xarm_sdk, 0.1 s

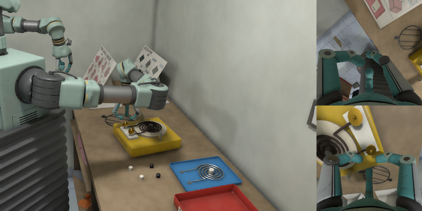R 498 -198 107, 1 -3 -100, -5 100 -3, 33, tips 0 -25 133, 21 12 132, -21 12 132. L 536 217 238, 26 0 -97, 68 -71 18, 10, tips 0 -1 147, 16 -9 108, -17 -9 108. Base. Camera -585 -945 756, 81 44 -40, 50 -86 8
right.set_servo_cartesian([497.8, -198.3, 107.2, -178.2, 0.3, -177.2])
right.set_gripper_position(196)
right.move_thumb(0.0, -24.5, 132.7)
right.move_index(21.0, 12.2, 132.4)
right.move_middle(-21.1, 12.0, 132.3)
left.set_servo_cartesian([536.0, 216.7, 238.5, 169.3, -10.2, 46.1])
left.set_gripper_position(58)
left.move_thumb(0.0, -0.5, 146.7)
left.move_index(16.3, -9.5, 108.5)
left.move_middle(-16.8, -9.4, 107.9)
base.move(0.0, 0.0, 0.0)

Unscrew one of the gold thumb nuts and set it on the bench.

right.set_servo_cartesian([459.1, -243.7, 122.0, -179.2, 0.0, -205.3])
right.set_gripper_position(198)
right.move_thumb(0.0, -24.5, 131.9)
right.move_index(21.4, 12.1, 132.2)
right.move_middle(-21.2, 12.0, 132.2)
left.set_servo_cartesian([535.8, 216.3, 238.7, 169.3, -10.3, 46.1])
left.move_thumb(0.0, -0.6, 146.5)
left.move_index(16.2, -9.5, 108.8)
left.move_middle(-16.9, -9.4, 107.8)
